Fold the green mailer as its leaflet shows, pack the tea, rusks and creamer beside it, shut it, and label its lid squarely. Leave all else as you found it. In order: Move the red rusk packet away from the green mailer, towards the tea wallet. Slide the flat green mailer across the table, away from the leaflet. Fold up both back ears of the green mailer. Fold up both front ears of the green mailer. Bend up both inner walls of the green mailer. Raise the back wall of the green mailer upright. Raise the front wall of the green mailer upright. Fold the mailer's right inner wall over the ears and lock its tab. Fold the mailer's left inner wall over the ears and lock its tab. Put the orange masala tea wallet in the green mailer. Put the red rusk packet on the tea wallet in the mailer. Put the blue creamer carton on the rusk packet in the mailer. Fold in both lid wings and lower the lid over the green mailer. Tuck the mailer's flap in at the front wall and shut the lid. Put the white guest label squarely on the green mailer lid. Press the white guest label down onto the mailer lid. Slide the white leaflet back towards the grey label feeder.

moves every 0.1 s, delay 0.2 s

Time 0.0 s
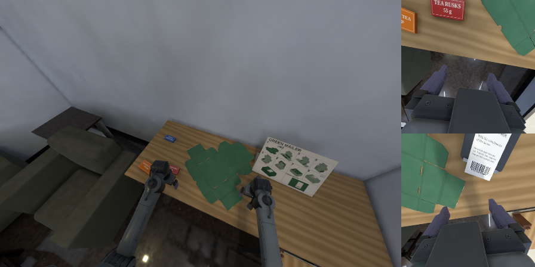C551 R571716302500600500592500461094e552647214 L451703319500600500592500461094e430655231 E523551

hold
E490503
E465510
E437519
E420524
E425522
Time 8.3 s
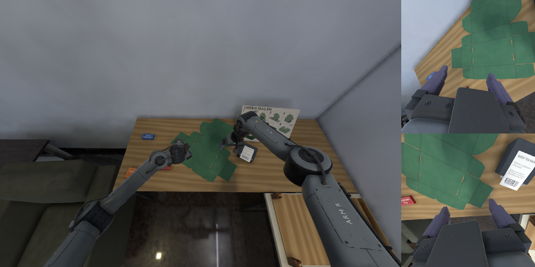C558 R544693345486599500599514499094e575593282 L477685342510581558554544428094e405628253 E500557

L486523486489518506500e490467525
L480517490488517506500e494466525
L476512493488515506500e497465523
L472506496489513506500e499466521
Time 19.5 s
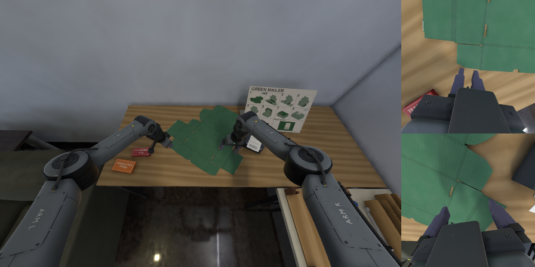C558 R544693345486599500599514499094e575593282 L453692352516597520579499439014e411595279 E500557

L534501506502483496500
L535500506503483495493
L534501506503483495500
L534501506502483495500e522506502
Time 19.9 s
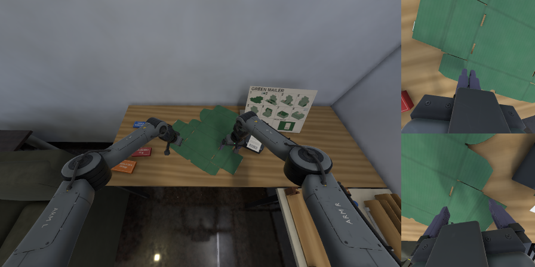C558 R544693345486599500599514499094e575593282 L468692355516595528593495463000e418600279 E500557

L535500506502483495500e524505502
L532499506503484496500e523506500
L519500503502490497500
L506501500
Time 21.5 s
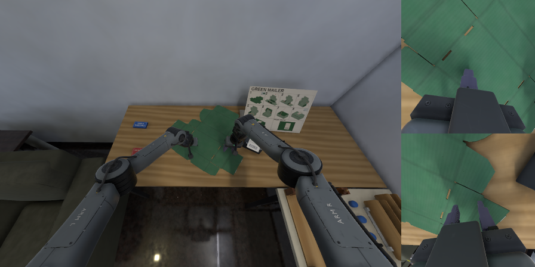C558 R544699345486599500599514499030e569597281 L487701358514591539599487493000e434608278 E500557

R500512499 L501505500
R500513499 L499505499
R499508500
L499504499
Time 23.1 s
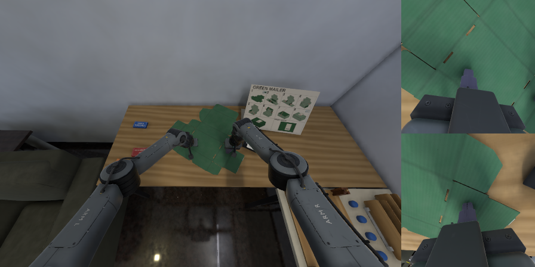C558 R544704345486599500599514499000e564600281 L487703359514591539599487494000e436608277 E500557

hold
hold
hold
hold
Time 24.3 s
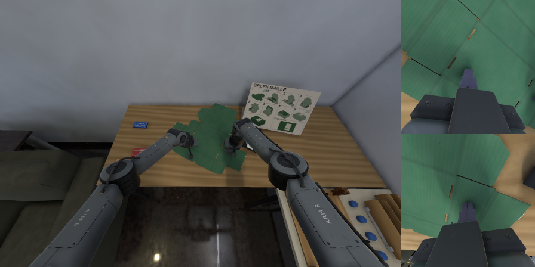C558 R544704345486599500599514499000e564600281 L487703359514591539599487494000e436608277 E500557

hold
hold
hold
hold
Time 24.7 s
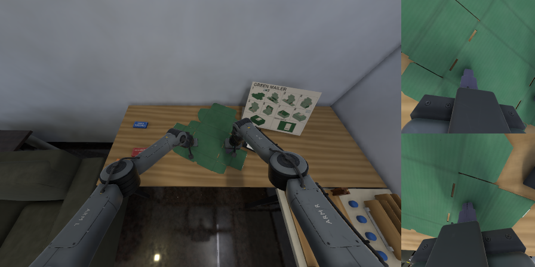C558 R544704345486599500599514499000e564600281 L487703359514591539599487494000e436608277 E500557

hold
hold
hold
hold
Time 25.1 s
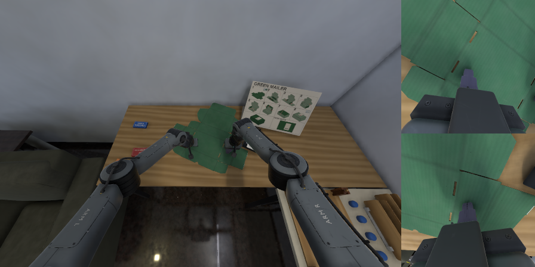C558 R544704345486599500599514499000e564600281 L487703359514591539599487494000e436608277 E500557

hold
hold
hold
hold
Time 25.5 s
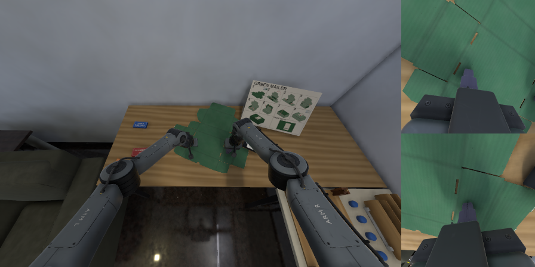C558 R544704345486599500599514499000e564600281 L487703359514591539599487494000e436608277 E500557

hold
hold
hold
hold
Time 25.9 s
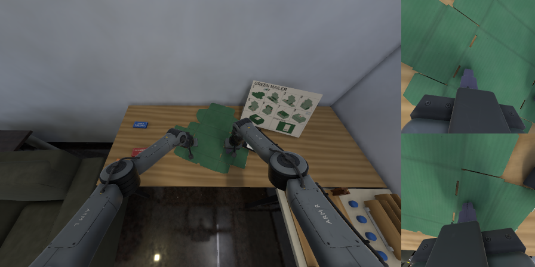C558 R544704345486599500599514499000e564600281 L487703359514591539599487494000e436608277 E500557

hold
hold
hold
hold
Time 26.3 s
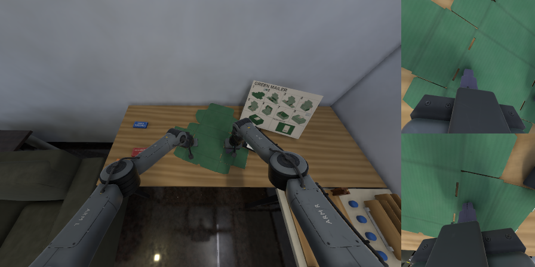C558 R544704345486599500599514499000e564600281 L487703359514591539599487494000e436608277 E500557

hold
hold
hold
hold
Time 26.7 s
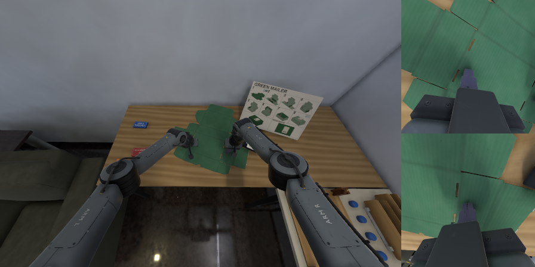C558 R544704345486599500599514499000e564600281 L487703359514591539599487494000e436608277 E500557

hold
hold
hold
hold
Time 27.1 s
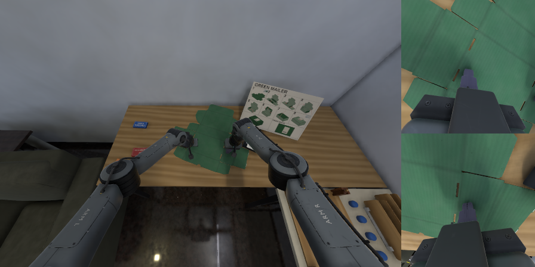C558 R544704345486599500599514499000e564600281 L487703359514591539599487494000e436608277 E500557

hold
hold
hold
hold
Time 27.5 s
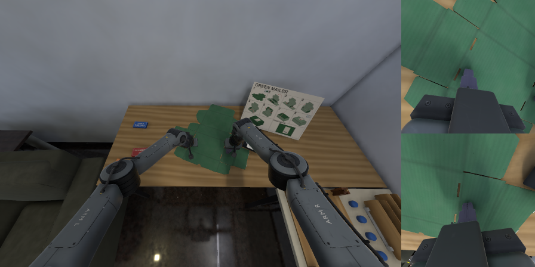C558 R544704345486599500599514499000e564600281 L487703359514591539599487494000e436608277 E500557

hold
hold
hold
hold
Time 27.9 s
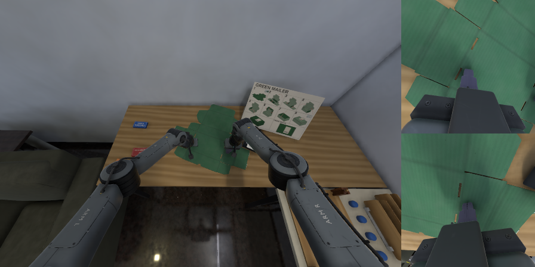C558 R544704345486599500599514499000e564600281 L487703359514591539599487494000e436608277 E500557

hold
hold
hold
hold
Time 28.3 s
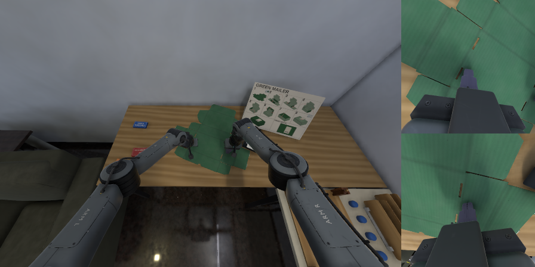C558 R544704345486599500599514499000e564600281 L487703359514591539599487494000e436608277 E500557

hold
hold
hold
hold
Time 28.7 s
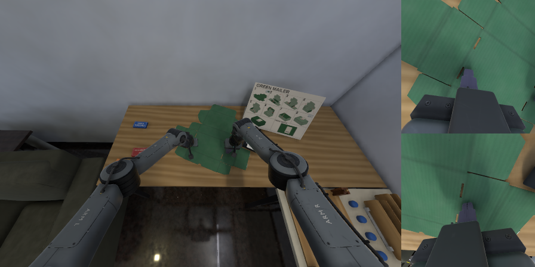C558 R544704345486599500599514499000e564600281 L487703359514591539599487494000e436608277 E500557

hold
hold
hold
hold
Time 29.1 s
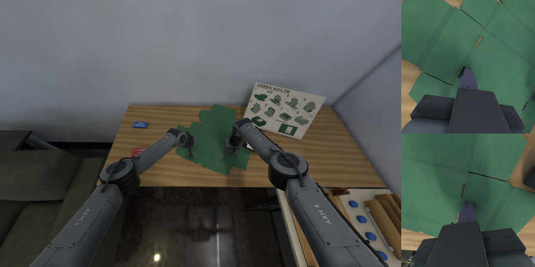C558 R544704345486599500599514499000e564600281 L487703359514591539599487494000e436608277 E500557

hold
hold
hold
hold
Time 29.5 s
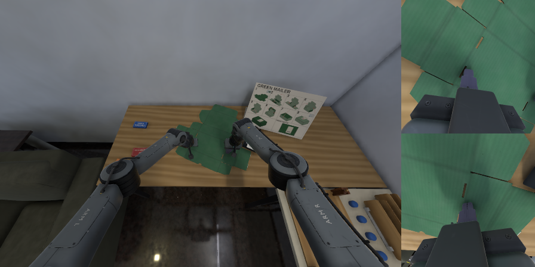C558 R544704345486599500599514499000e564600281 L487703359514591539599487494000e436608277 E500557

hold
hold
hold
hold
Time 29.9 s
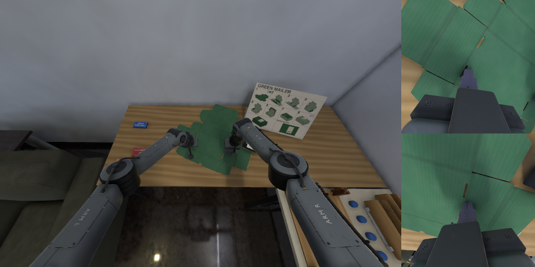C558 R544704345486599500599514499000e564600281 L487703359514591539599487494000e436608277 E500557

hold
hold
hold
hold
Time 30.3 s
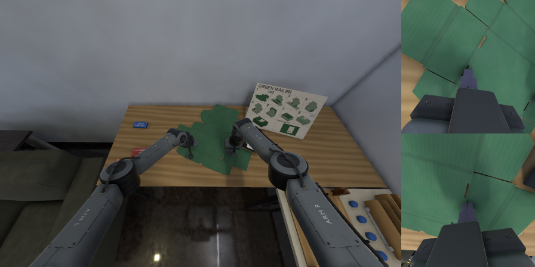C558 R544704345486599500599514499000e564600281 L487703359514591539599487494000e436608277 E500557

hold
hold
hold
hold
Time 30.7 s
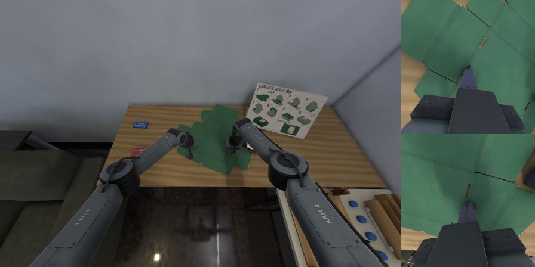C558 R544704345486599500599514499000e564600281 L487703359514591539599487494000e436608277 E500557

hold
hold
hold
hold
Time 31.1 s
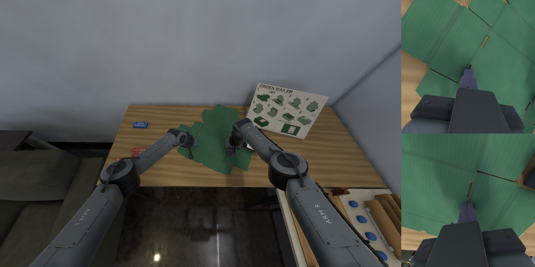C558 R544704345486599500599514499000e564600281 L487703359514591539599487494000e436608277 E500557

hold
hold
hold
hold
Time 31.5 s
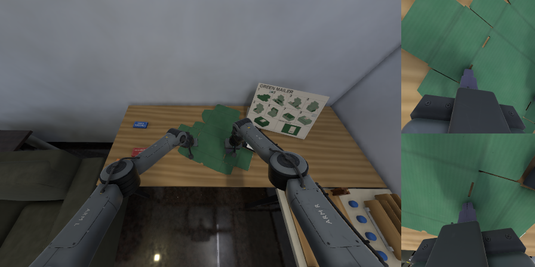C558 R544704345486599500599514499000e564600281 L487703359514591539599487494000e436608277 E500557

R500504500 L500504500
R499507499 L499507498
R494508492 L494508491
R488507484 L489508484
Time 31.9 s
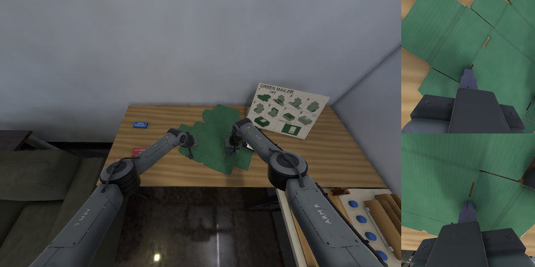C558 R544705345486599500599514499000e563600280 L487703359514591539599487494000e436608277 E500557

R483507477 L484508477
R480508474 L481508474
R481507474 L481508474
R483507475 L483508477
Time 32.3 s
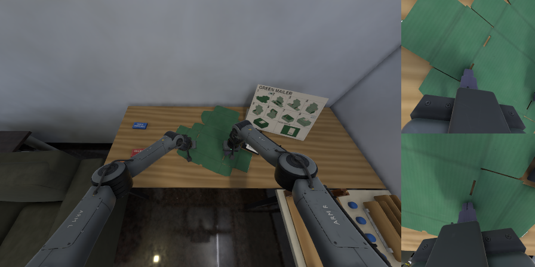C557 R540704341487599501599513499001e573601279 L483703355515590540599486493000e424610275 E500557

R488507482 L488508483
hold
hold
hold
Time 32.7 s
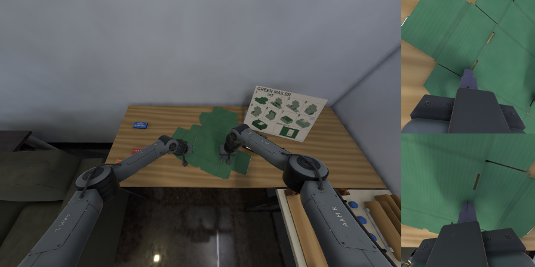C557 R536705335487599501599513499000e577601278 L479703349515590540599486494000e417611273 E500557

hold
hold
hold
hold
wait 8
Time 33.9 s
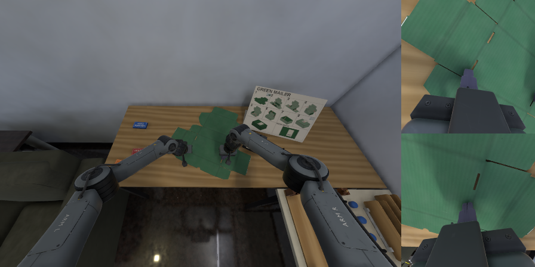C557 R535705335487599501599513499000e577601278 L478703349515591540599487494000e417611273 E500557

hold
hold
hold
hold
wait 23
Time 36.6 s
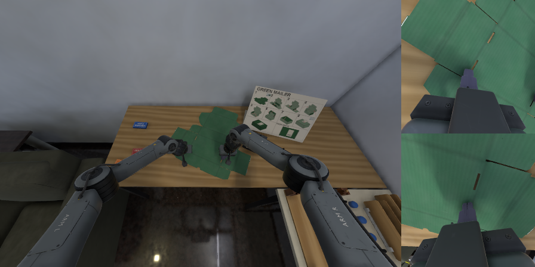C557 R535705335487599500599513499000e577601278 L478703349515591540599487494000e417611273 E500557

hold
hold
hold
hold
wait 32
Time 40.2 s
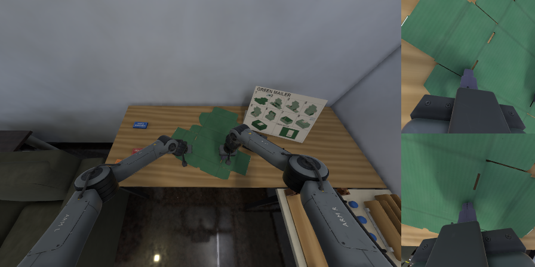C557 R535705335487599500599513499000e577601278 L478703349515591540599487494000e417611273 E500557

hold
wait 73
L499507495
Re500507498
Re501508499 Le499503501
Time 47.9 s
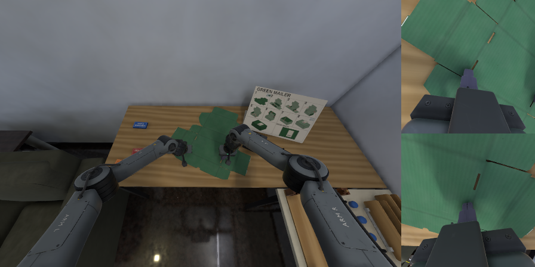C557 R535705334487599500599513499000e577601278 L478703349515591540599487494000e417611273 E500557

Re503507500 Le498505501
Re504508500 Le497507501
Re505510500 Le496509501
Re506510500 L499506495e496511501
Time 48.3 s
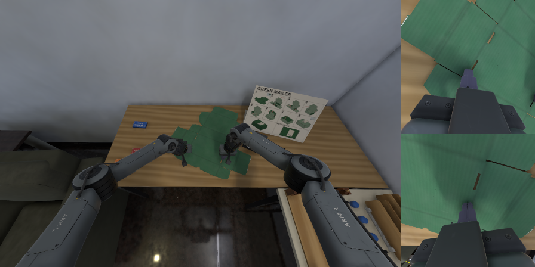C557 R535702334487599500599513499000e579601278 L478701349515591539599487494000e416610274 E500557

Re506511500 Le495512501
R500506497e507512500 Le495512501
Re507513500 Le495513502
Re507513501 Le495514502
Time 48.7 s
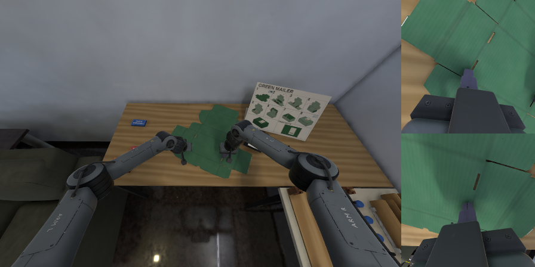C557 R535695334487599500599513499000e583598278 L478694349515591539599487494000e413607274 E500557

Re507514501 Le495515502
Re506514500 Le496515502
Re505514500 Le496514501
Re505513500 Le497513501
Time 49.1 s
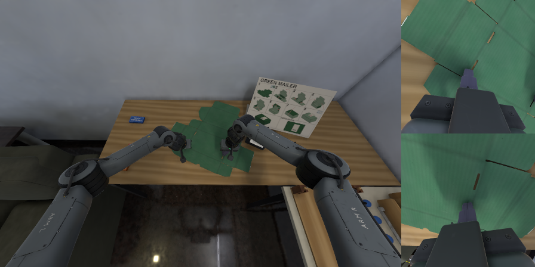C557 R535686334487599500599513499000e586593279 L478684348515591539599487494000e411604275 E500557

Re504513500 Le497513502
Re504513500 Le497513502
Re504513500 Le498513502
Re504513500 Le498513502
